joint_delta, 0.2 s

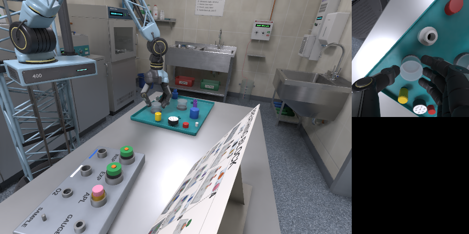R joints -17 36 23 117 -27 31 0, 524 336 58, 0 0 -100, 50 87 0, 50, tips 0 -35 175, 30 32 177, 0 38 178, -30 32 177. Torso joints 551. Base. Camera 1180 -348 439, -55 72 -43, 77 63 6

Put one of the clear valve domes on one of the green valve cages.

R499501499500500500501484t500512497i500495499m500488498r500495499 B500500500
